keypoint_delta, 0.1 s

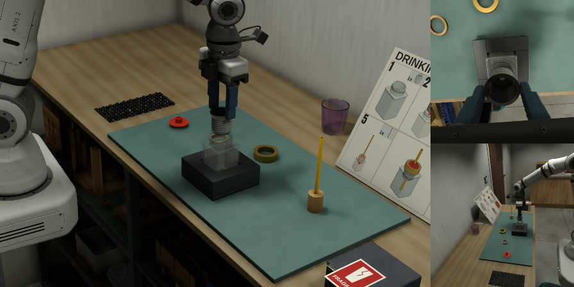R 25 663 1345, -1 100 0, 58 0 -82, 49. Camera 853, 1 49 87, 100 -2 0

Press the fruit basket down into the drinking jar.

R500507500503499496496499506
